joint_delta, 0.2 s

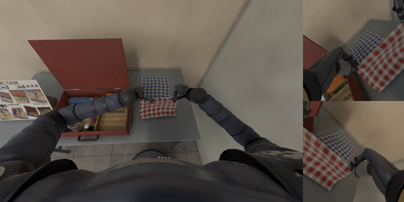R joints 14 41 -33 122 18 -69 37, 491 -188 175, 13 3 -99, 97 18 13, 0, tips 16 43 123, 24 47 125, 6 49 125, -10 43 56, -22 42 51. L joints 47 32 -76 116 14 -77 67, 491 45 176, 12 -2 -99, -97 22 -12, 0, tips 16 -41 125, 25 -50 126, 6 -46 125, -10 -43 56, -22 -42 51. Torso joints 830. Base. Head -3 58. Camera 119 -3 727, 53 -3 -85, -5 -100 0

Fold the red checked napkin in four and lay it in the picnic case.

R517508514532515472504500t503529484i494485492m499484490r500500500l500500500 L522505511530514476502500t503465481i493518491m498515490r500500500l501501500 T499 B500500500 E500499
